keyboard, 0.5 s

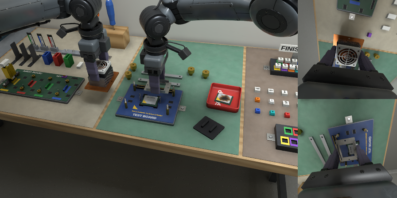R -3 534 658, 0 100 0, -27 0 -96, 53. L -184 491 688, 0 100 0, 28 0 96, 68. Base. Camera 608, -4 67 74, 100 6 0

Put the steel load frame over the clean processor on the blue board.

R> a24 f15 s12 x10 L> x8
